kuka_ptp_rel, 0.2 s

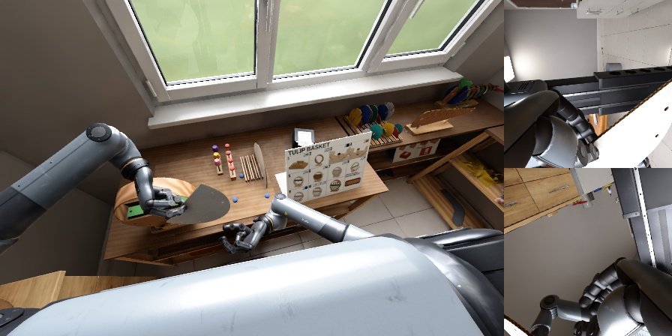R joints 1 31 -47 90 144 -84 133, 249 50 245, 27 81 53, -95 30 3, 18, tips 17 30 123, 25 64 124, 6 64 125, -13 40 67. L joints 20 67 -27 118 135 -102 -153, 323 157 352, -18 -79 -58, 98 -15 -9, 0, tips 16 -40 124, 24 -55 125, 6 -55 125, -14 -43 57. Torso joints 810. Base. Head -10 57. Camera 120 -12 812, 54 -10 -84, -18 -98 0

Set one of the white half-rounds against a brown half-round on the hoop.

R: GRIP(18.0)
L: PTP_REL {A1 0.07, A2 -0.12, A3 -0.08, A4 -0.06, A5 -0.08, A6 0.01, A7 0.03}
SET_base({forward 0.0, left 0.0, turn_left -7.13})
